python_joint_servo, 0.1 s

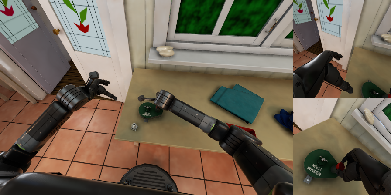R joints 45 16 -67 96 13 -83 65, 481 -11 90, 0 0 -100, 100 1 0, 11, tips 17 30 124, 15 68 125, 6 44 67, -10 40 59, -21 40 54. L joints 8 46 -13 131 22 -72 90, 453 245 225, 39 -51 -77, -79 -61 0, 96, tips 15 12 123, 24 -105 124, 6 -106 125, -10 -40 66, -21 -39 60. Torso joints 334. Base. Head 7 51. Camera 74 11 679, 61 7 -79, 12 -99 0
right.servo_j([0.789, 0.285, -1.169, 1.668, 0.232, -1.453, 1.137])
right.gripper.move(0.011)
right.move_thumb(0.017, 0.030, 0.124)
right.move_index(0.015, 0.068, 0.125)
right.move_middle(0.006, 0.044, 0.067)
right.move_ring(-0.010, 0.040, 0.059)
right.move_little(-0.021, 0.040, 0.054)
left.servo_j([0.142, 0.801, -0.225, 2.280, 0.389, -1.257, 1.568])
left.gripper.move(0.096)
left.move_thumb(0.015, 0.012, 0.123)
left.move_index(0.024, -0.105, 0.124)
left.move_middle(0.006, -0.106, 0.125)
left.move_ring(-0.010, -0.040, 0.066)
left.move_little(-0.021, -0.039, 0.060)
torso.move(0.334)
base.move(0.000, 0.000, 0.000)
head.move(0.121, 0.889)

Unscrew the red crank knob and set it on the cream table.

right.servo_j([0.814, 0.360, -1.180, 1.688, 0.366, -1.277, 0.920])
right.gripper.move(0.000)
right.move_thumb(0.020, 0.069, 0.103)
right.move_index(0.024, 0.024, 0.101)
right.move_middle(0.006, 0.044, 0.066)
right.move_ring(-0.010, 0.041, 0.058)
right.move_little(-0.021, 0.040, 0.052)
left.move_index(0.023, -0.106, 0.124)
head.move(0.119, 0.889)
